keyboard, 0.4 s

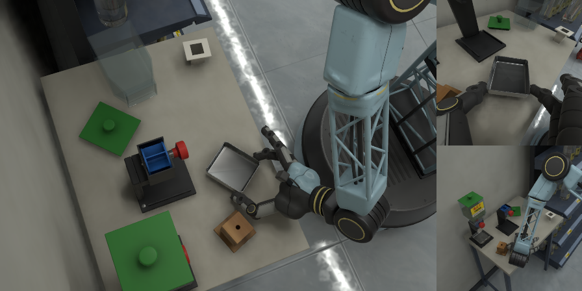R 158 1039 277, -67 61 42, 48 -7 88, 84, tips 0 -56 176, 30 107 170, 0 51 178, -30 107 170. Camera 1075, 7 94 32, 100 -8 0

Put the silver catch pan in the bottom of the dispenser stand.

> r8 w1 x15 thumb 0 -2 0 index 0 -5 3 middle 0 2 0 ring 0 -9 5
